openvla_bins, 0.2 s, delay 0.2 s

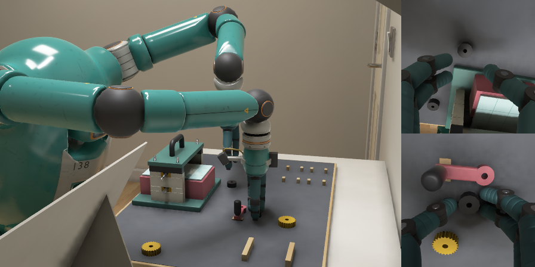R 122 167 1078, 2 96 28, 15 -28 95, 26, tips 0 -22 145, 12 21 147, -12 21 147. L 74 66 1231, 3 96 27, -16 27 -95, 35, tips 0 27 146, 12 -26 147, -12 -26 147. Base. Camera 1285, -2 -96 -27

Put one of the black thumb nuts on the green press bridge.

128 128 128 128 128 128 6 128 128 128 128 125 128 128 128 128 128 128 128 128 128 128 71 128 128 128 128 128 128 128 128 128 128 128 128
